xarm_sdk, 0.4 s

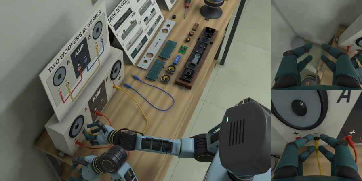R 641 -58 77, 90 2 -44, 3 -100 0, 14, tips 19 -15 131, 19 15 131, -19 12 131, -19 -11 131. L 532 154 198, 61 28 -74, 42 -91 0, 22, tips 19 19 131, 19 -20 131, -19 -19 131, -19 19 131. Base. Camera 142 387 1266, 29 -50 -81, -87 -49 -1
right.set_servo_cartesian([640.8, -57.6, 76.9, -180.0, -63.9, 1.5])
right.set_gripper_position(110)
right.move_thumb(18.6, -15.3, 130.8)
right.move_index(18.6, 15.4, 131.0)
right.move_middle(-18.6, 11.8, 130.8)
right.move_ring(-18.6, -11.3, 130.6)
left.set_servo_cartesian([532.2, 154.0, 197.6, -180.0, -42.1, 24.9])
left.set_gripper_position(170)
left.move_thumb(18.6, 19.0, 131.1)
left.move_index(18.6, -19.5, 130.8)
left.move_middle(-18.6, -19.4, 130.6)
left.move_ring(-18.6, 19.4, 131.0)
base.move(0.0, 0.0, 0.0)

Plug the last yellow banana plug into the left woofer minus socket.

right.set_servo_cartesian([645.9, -57.4, 76.7, -180.0, -63.9, 1.6])
right.set_gripper_position(111)
right.move_thumb(18.6, -15.4, 130.8)
right.move_index(18.6, 15.6, 131.0)
right.move_middle(-18.6, -3.7, 123.8)
right.move_ring(-18.6, 4.3, 123.7)
left.set_servo_cartesian([533.4, 154.0, 196.9, -179.9, -42.1, 24.9])
left.set_gripper_position(165)
left.move_thumb(18.6, 19.8, 131.1)
left.move_index(18.6, -19.2, 130.8)
left.move_middle(-18.6, -19.7, 130.6)
left.move_ring(-18.6, 19.6, 131.0)
base.move(0.2, 0.0, 0.0)
